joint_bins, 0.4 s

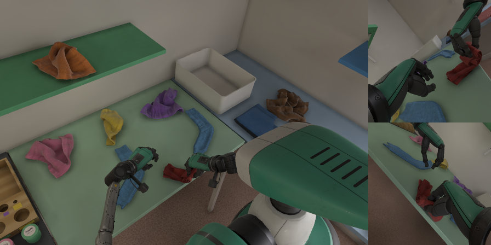R joints 57 54 -79 136 13 -68 67, 417 -62 38, 18 6 -98, 92 34 19, 4, tips 14 34 126, 20 53 126, 3 54 127, -13 48 122, -28 49 109. L joints 59 46 -63 90 -60 39 115, 544 41 69, 14 -49 -86, -24 83 -50, 14, tips 15 -32 124, 21 -61 125, 4 -62 125, -13 -61 122, -28 -64 109. Torso joints 214. Base. Camera 12 437 1015, 48 -50 -72, -65 -76 9

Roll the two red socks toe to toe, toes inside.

156 106 138 95 218 107 79 0 128 128 128 128 128 128 128 128 128 128 128 128 128 128 128 128 128 128 128 128 128 128 37 128 128 128 128 128 128 128 128 128 128 128 128 128 128 128 128 128 128 128
